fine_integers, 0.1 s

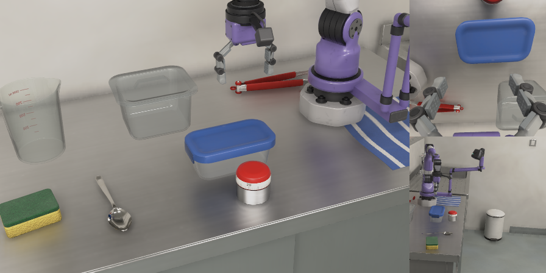R 259 101 177, 0 0 -100, 100 1 0, 82. Camera 605 927 607, -26 -81 -53, -94 33 -4
25950,10141,17743,22146,22275,-17,8199

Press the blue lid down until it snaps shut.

done
